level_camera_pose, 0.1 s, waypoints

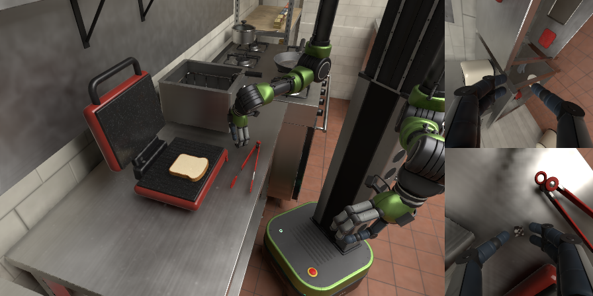R 64 677 905, 0 100 0, 43 0 -90, 31, tips 0 -24 145, 12 25 146, -12 25 146. L 277 540 374, -73 67 -13, 66 75 11, 40, tips 0 29 146, 12 -27 147, -12 -28 147. Camera 703, 0 62 78, 100 -1 0
R516669476500600500543500410031t500500500i500500500m500500500 L569635343427567487566575511040t500500500i500500500m500500500

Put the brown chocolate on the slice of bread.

R516671476500600500543500410032 L569635343427567488566574511039t500499500i500501500m500501500
